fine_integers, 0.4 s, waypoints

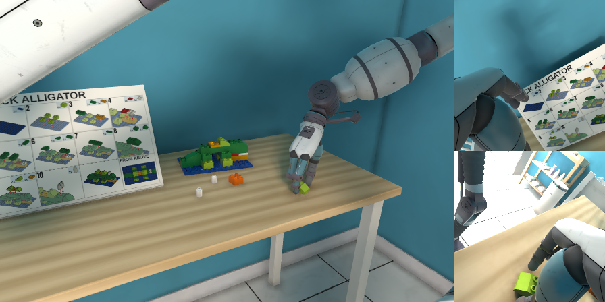R 462 -182 763, -1 4 -100, -31 95 4, 29, tips 21 23 153, 22 92 154, 9 54 93. L 637 451 1133, 0 0 -100, -100 0 0, 119, tips 21 14 152, 30 -130 154, 6 -130 154. Base. Camera -151 461 1199, 78 -50 -37, -53 -85 1
46180,-18169,76342,4900,-30991,-600,2940,2139,2314,15333,2204,9169,15445,854,5421,9283,63686,45066,113276,-22215,22208,-15,11900,2140,1351,15194,2994,-12960,15360,581,-13012,15448,0,0,0

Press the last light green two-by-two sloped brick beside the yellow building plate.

46256,-18198,76184,4896,-31003,-586,2302,2129,2913,15332,2204,8719,15445,851,5421,9316,63668,45072,113275,-22215,22209,-18,11900,2136,1350,15194,2995,-12959,15360,581,-13010,15448,2,-9,2
